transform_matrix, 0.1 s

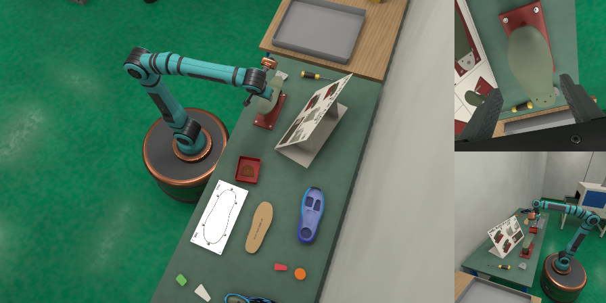R 512 64 263, 7 33 -94, -98 18 -1, 70. Base. Camera 750 -811 1588, -21 38 -90, 95 31 -9
matrix: -0.164 -0.984 0.068 0.512 -0.926 0.178 0.333 0.064 -0.340 -0.008 -0.941 0.263; gripper: 0.070
base: 0.000 0.000 0.000

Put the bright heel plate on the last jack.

matrix: 0.165 -0.985 -0.042 0.514 -0.948 -0.170 0.268 0.140 -0.272 -0.004 -0.962 0.262
